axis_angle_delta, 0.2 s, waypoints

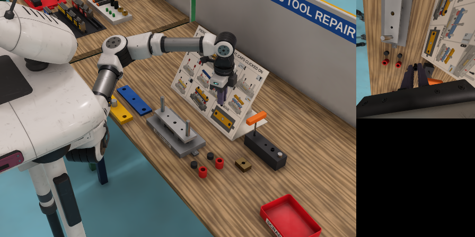R 755 -1 209, 1 0 -100, 91 42 1, 12. Base. Camera -26 -871 1140, 42 62 -66, 82 -57 -1

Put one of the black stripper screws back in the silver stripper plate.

position: -3.2 5.0 -0.4; rotation: 0.00 0.06 1.00 8.5; gripper: 0.0
base: 0.0 0.0 0.0
